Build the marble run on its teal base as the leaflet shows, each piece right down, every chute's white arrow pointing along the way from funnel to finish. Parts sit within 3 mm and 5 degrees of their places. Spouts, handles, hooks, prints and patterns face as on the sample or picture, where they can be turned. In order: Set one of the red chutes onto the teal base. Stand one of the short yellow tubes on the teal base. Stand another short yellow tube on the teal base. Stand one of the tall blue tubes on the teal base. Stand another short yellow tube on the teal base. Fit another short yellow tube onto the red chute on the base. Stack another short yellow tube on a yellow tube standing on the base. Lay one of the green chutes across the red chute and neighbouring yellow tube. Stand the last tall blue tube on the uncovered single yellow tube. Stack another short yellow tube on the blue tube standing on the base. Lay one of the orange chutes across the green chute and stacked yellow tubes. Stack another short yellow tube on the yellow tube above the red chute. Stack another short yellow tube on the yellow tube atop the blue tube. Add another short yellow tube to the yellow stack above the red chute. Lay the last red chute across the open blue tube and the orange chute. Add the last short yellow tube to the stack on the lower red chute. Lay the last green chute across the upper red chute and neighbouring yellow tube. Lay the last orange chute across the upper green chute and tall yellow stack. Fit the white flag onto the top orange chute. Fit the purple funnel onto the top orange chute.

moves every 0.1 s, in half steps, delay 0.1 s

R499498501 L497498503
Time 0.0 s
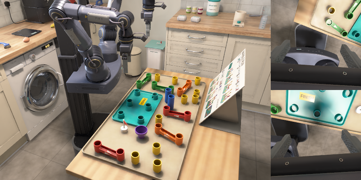C533 R488627501500600500488500401110e412562521 L519612584500600500489500401110e473556647

B500497498
B500488493
B500475486
L497500494 B500463480
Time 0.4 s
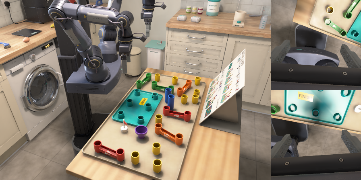C533 R486627498500600500487500401110e412562520 L518612581500600500487500401110e473556645

B500453474
B500444469
B500437464
B499433462
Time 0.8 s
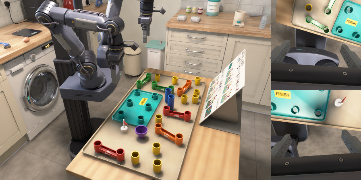C533 R475627473500600500479500402110e403562503 L513612553500600500480500402110e474556624

B499432461
B499431461
B499434463
B499442467
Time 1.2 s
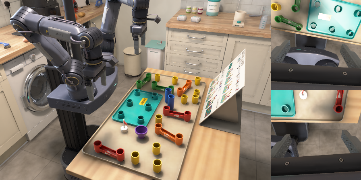C533 R458627444500600500470500405110e388562478 L504612520500600500470500405110e471556591

B500448470
B500458476
R500498504 B500470483
B500482490
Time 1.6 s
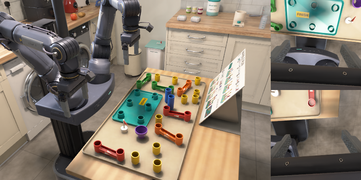C533 R440628419500600500461500408110e374562461 L493612490500600500462500408110e467556566

hold
hold
hold
hold
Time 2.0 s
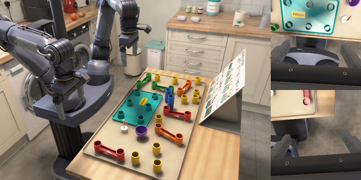C533 R438627417500600500460500408110e371562457 L491612487500600500461500408110e466556561

hold
hold
hold
hold
R498492504e500494500 L498492504e500494500
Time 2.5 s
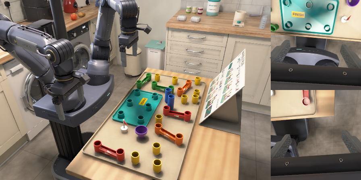C533 R438627416500600500460500408110e371562457 L491612487500600500461500408110e466556561

R499478502e500480500 L498478504e500480500
R499460502e500464500 L499460502e500464500
R498448504e500456500 L499448502e500456500
R498442504e498454499 L499444502e500454500
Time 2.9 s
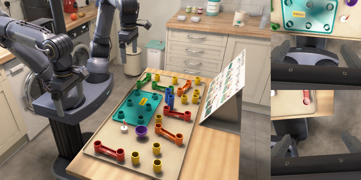C533 R438622416500600500460500408110e371558457 L491607487500600500461500408110e466552561

R498448504e500456500 L498450504e500454500
R499454502e500456500 L498454504e500456500
R499458502e502456501 L498458504e500458500
R499458502e500458500 L499458502e500458500
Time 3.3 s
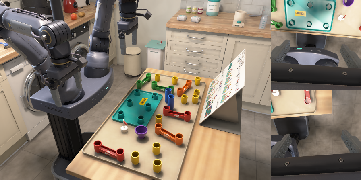C533 R438612416500600500460500408110e371549457 L491596487500600500461500408110e466543561

R498464504e500456500 L501466503e500456500
R498482504e500470500 L498482504e500470500
L498494504
hold
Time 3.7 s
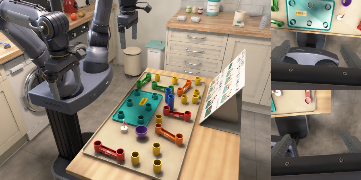C533 R438606416500600500460500408110e371540457 L491591487500600500461500408110e466535561

hold
hold
E501500
E514500
E542501
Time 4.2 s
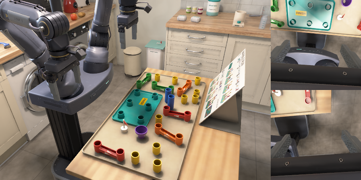C533 R438606416500600500460500408110e371540457 L491591487500600500461500408110e466535561

E577502
E606503
E622503
E618503
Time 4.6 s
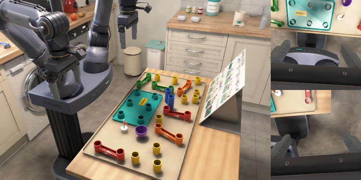C533 R438606416500600500460500408110e371540457 L491591487500600500461500408110e466535561

E596502
E559501
hold
hold
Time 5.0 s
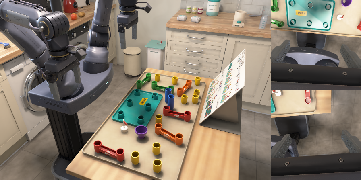C533 R438606416500600500460500408110e371540457 L491591487500600500461500408110e466535561

hold
hold
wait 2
R510514502500500500460 L509510520500500500460
R522536501500502500460 L520524541500502500460
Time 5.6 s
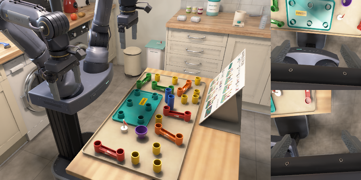C533 R438606416500600500460500408110e371540457 L491591487500600500461500408110e466535561

R535564500498502501460 L532548564500502500460
R543586499 L540568577
R549600496499502498500 L544582586500502500500
R550608496 L547586589500504500460
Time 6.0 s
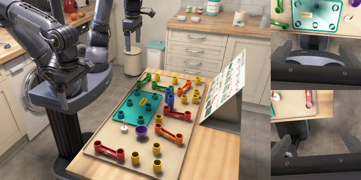C533 R444618415500600500460500409110e381537456 L497600497500600500460500409095e466534569

R550608496499502498460 L545586589500504500469
R551610497499502498460 L545586589
R553610497499502498473 L545588589499502498500
R550610496 L545588589
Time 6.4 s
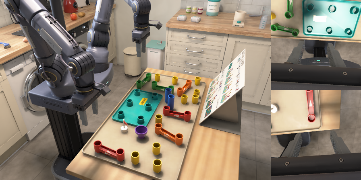C533 R455641414500600500458500409054e405536452 L507619515500600500458500409049e467534578

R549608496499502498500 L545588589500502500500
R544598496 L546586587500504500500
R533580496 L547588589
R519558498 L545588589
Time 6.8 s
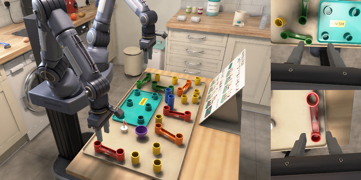C533 R465663413500600500457500410042e428543446 L516637533500600500456500410049e471536581

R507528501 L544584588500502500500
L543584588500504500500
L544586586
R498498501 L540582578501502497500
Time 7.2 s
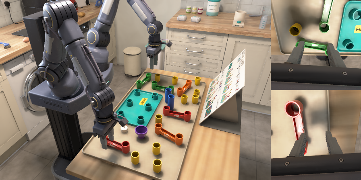C533 R468671413501600500457500410042e435547443 L526655551499600500454499411049e481540581

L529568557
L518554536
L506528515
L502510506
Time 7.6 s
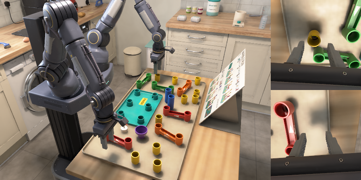C533 R468671413501600500457500410042e435547443 L533670564500600500453500412049e492547581

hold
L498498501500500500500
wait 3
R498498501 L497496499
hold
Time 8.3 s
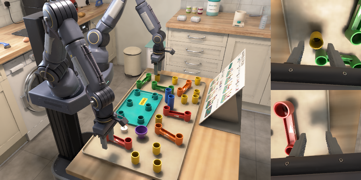C533 R468671413501600500457500410042e435547443 L533672564500600500453500412049e493547581

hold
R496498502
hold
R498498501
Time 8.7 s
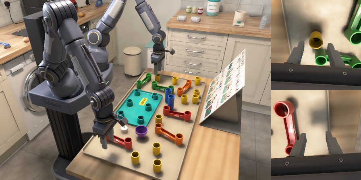C533 R467671413501600500457500410042e435547443 L533671564500600500453500412049e493547581

R504494509501502502500 L493496499500502500500
R510488524501504502500 L480494494500504500500
R520486546498504501500 L469494489500506500500
R530490565498506501500 L465502489500506500500
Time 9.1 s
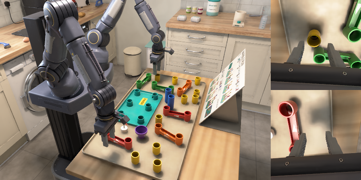C533 R469669416500600500455500411042e435546444 L531671563500600500451500413049e492547581

R534500568500508500500 L473506492
R526512554 L485504496
R516516532
R506510513500502500500
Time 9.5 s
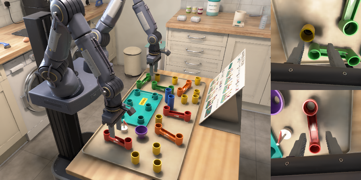C533 R475670428499600500452499412042e439545451 L526671561500600500449500414049e490545580

hold
hold
R507524495
R516548491
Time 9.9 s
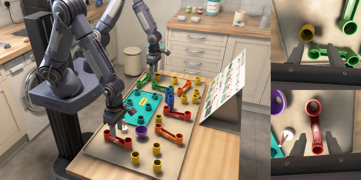C533 R476671429500600500451499413042e441546451 L526671561500600500449500414049e490545580

R521564489
R519560489
R510538493
R501514497
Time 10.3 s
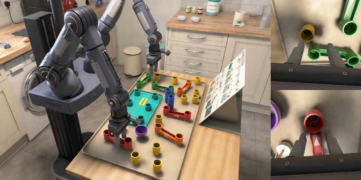C533 R480684426499600500451499413042e450554447 L526671561500600500450500414049e490545580

hold
R498498501501500497460
R500498500502500499460
R498498501500500500460
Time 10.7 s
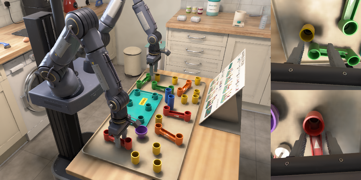C533 R480684426500600500451500413042e451555446 L526671561500600500450500414049e490545580

R498498501500500500464
hold
hold
hold
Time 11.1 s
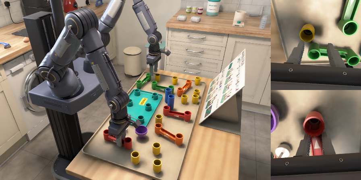C533 R480684426500600500451500413023e451555446 L526671561500600500450500414049e490545580

hold
R499474503
R501448508
R512422532
R523414562498498501500
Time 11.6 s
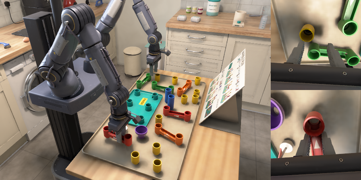C533 R480679427500600500451500413023e448552448 L526671561500600500450500414049e490545580

R536428593498496501500e484460579
R544458612
R550484625500496500500
R548498627500496500500
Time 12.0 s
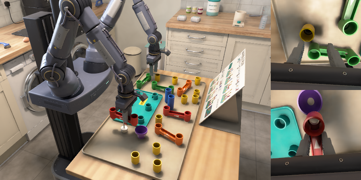C533 R488665447500600499453499412023e444544462 L526671562500600500450500414049e490545580

R550504631502496499500
R551504628502496499500
R548504627502496499500
R549504629500496500500
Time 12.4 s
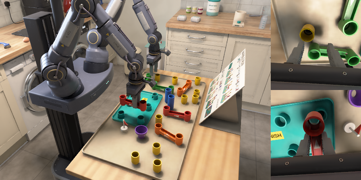C533 R498666470500600500455499411023e450545477 L526671562500600500450500414049e490545580

R548504627500496500500
R548504627502496499500
R550506625502496499500
R547508619502496499500
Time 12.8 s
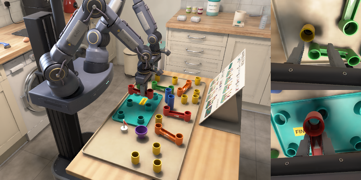C533 R510667500499600500458500409023e456550493 L526671562500600500450500414049e490545580

R534516590
R521520558501498497500
R509516526 L497498499
hold
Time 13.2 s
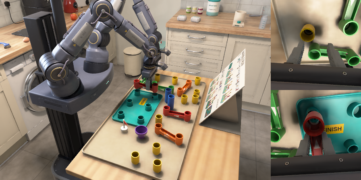C533 R516670516500600500459500409023e461557504 L526671562500600500450500414049e490545580

R499498498500500500500
hold
R497498499
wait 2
R497498497
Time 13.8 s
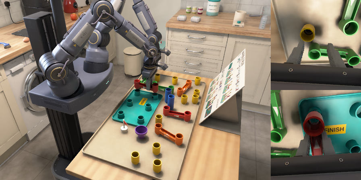C533 R517671517500600500460500408023e461558505 L526671562500600500450500414049e490545580

hold
R497498497
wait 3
R499508498
R499518498
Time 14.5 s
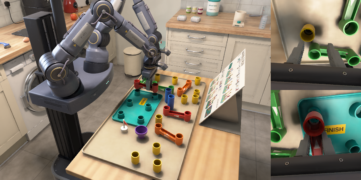C533 R517671517500600500460500408023e461558505 L526671562500600500450500414049e490545580

R499524498
R497522499
R497520499
R497518497
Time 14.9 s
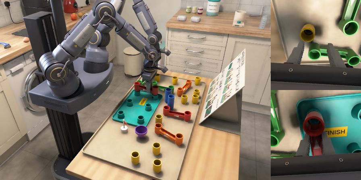C533 R517675517500600500460500408023e463561505 L526671562500600500450500414049e490545580

R497518497
R496518495
R496516495
hold
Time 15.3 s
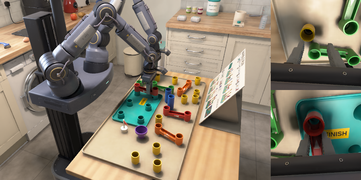C533 R517677517500600500460500408023e464562505 L526671562500600500450500414049e490545580

hold
R497506497
R497500497500500500526
Re499502507
hold
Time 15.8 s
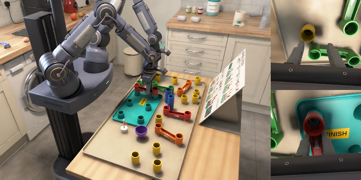C533 R517677517500600500460500408023e464562505 L526672562500600500450500414049e491546580

hold
hold
hold
R498494501 L500498500
R498476501 L511494504
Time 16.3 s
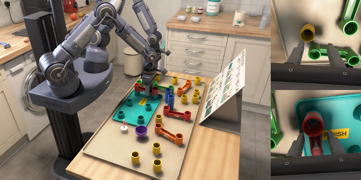C533 R517678517500600500460500408049e464562506 L526671562500600500449500414049e490545580

R498452494 L523492508500496500500
R497432473500498500500 L531498511
R498428444500496500500 L528504510500496500500
R500450409501494502500 L518504505
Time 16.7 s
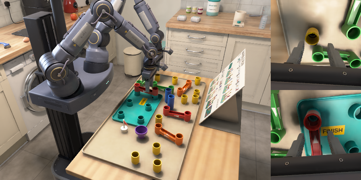C533 R517669515500600500460500408049e460557504 L531671563500600500451500413049e491546581

R499478383500492500500
R498500370500490500500
R498506370500490500500
R497508373500490500500
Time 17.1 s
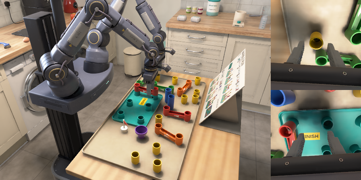C533 R517663496500600500465500407049e458552489 L533672564499600500452500412049e493548581

R499506372500490500500
R499506372500490500500
R499506372498492501500
R498508370498492501500
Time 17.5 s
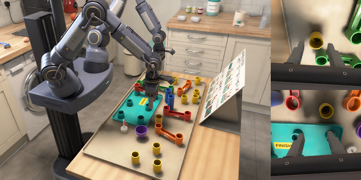C533 R517665467500600501472501404049e460553474 L533671564500600500452500412049e493547581

R499508372499490498500
R499508372499490498500
R498508370500490500500
R499508376500492500500e507536440
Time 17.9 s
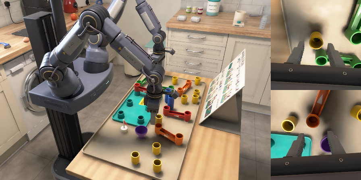C533 R517667440500600500479500402049e460557459 L533671564500600500452500412049e493547581

R498510385500492500500
R498516414499494498500
R498522440499496498500
R500516474
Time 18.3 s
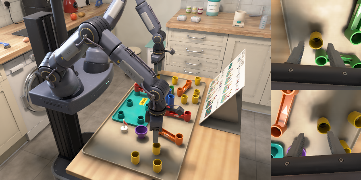C533 R517669417500600500484500401049e461564447 L533671564500600500452500412049e493547581

hold
hold
R498498501
hold
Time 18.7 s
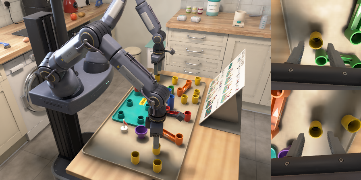C533 R517671414500600500485500401049e462566445 L533671564500600500452500412049e493547581

hold
hold
R499500503
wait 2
R498498501
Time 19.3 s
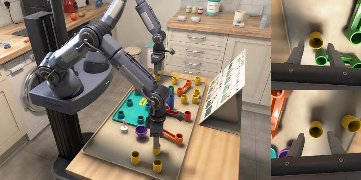C533 R517672414500600500485500401049e462567445 L533671564500600500452500412049e493547581

hold
L498512501
L496534502
L496552502
L496558502
L498544501499498498500
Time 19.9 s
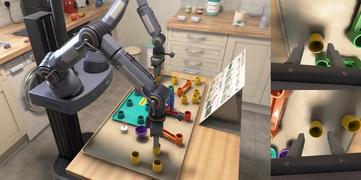C533 R517672414500600500485500401049e462567445 L533678564500600500452500412049e497551579

L497522499
hold
hold
L498496501500500500460
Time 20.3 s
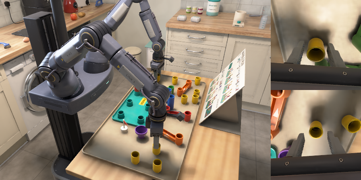C533 R517671414500600500485500401049e462566445 L533684564500600500453500412049e501554577

L498498501500500500460
L498498501500500500460
L498498501500500500460
hold
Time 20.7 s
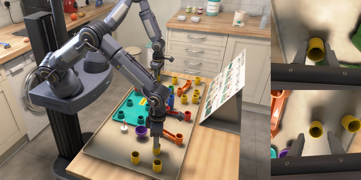C533 R517672414500600500485500401049e462566445 L533684564500600500453500412034e501554578

hold
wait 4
L497476499
L495452493
L478430470
